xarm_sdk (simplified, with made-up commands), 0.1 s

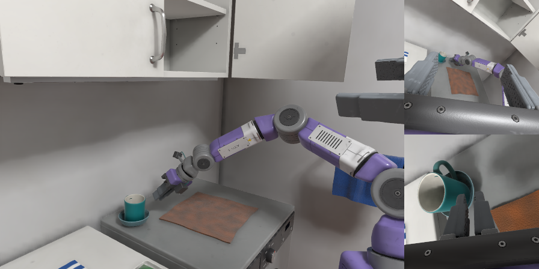R 646 -499 92, 68 -18 -71, -58 -72 -37, 13. L 291 77 518, 59 -81 -7, -71 -56 42, 94. Camera 501 447 529, 0 -98 -22, -100 -1 3
right.set_servo_cartesian([645.5, -498.5, 91.9, -152.2, -36.5, -56.2])
right.set_gripper_position(122)
left.set_servo_cartesian([290.7, 77.0, 517.6, 99.4, -64.8, 27.7])
left.set_gripper_position(850)

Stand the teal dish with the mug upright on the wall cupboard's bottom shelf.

right.set_servo_cartesian([658.2, -503.0, 78.9, -152.2, -36.5, -56.2])
left.set_servo_cartesian([290.9, 76.8, 517.5, 99.4, -64.7, 27.6])
